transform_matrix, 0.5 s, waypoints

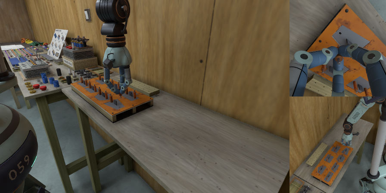R 269 253 66, 0 1 -100, -77 64 0, 3, tips 0 -8 145, 9 4 145, -9 6 146. Base. Camera 343 -292 289, 2 91 -42, 100 -3 -2
matrix: -0.635 -0.772 0.004 0.269 -0.772 0.635 0.009 0.253 -0.010 0.002 -1.000 0.066; gripper: 0.003; thumb: 0.000 -0.008 0.145; index: 0.009 0.004 0.145; middle: -0.009 0.006 0.146
base: 0.000 0.000 0.000

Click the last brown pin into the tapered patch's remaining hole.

matrix: -0.638 -0.770 -0.002 0.261 -0.770 0.638 0.008 0.242 -0.005 0.007 -1.000 0.042; gripper: 0.008; thumb: 0.000 0.009 0.136; index: -0.011 -0.006 0.130; middle: 0.013 -0.007 0.129
base: -0.001 0.000 0.000
